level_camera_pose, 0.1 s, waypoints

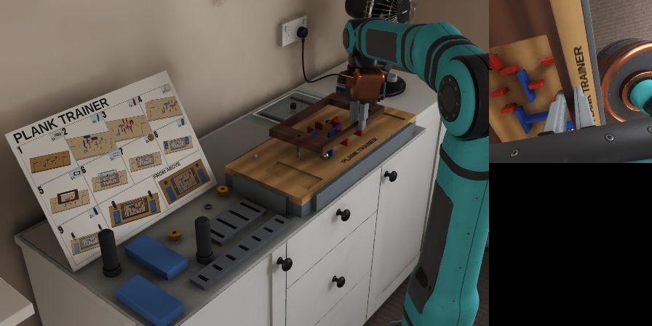R 266 670 1332, 1 100 0, 76 -1 -65, 12. Camera 792, -1 50 86, 100 3 0
R567668583501600500576499435012

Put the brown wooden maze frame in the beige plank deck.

R567670583500600500575500434000
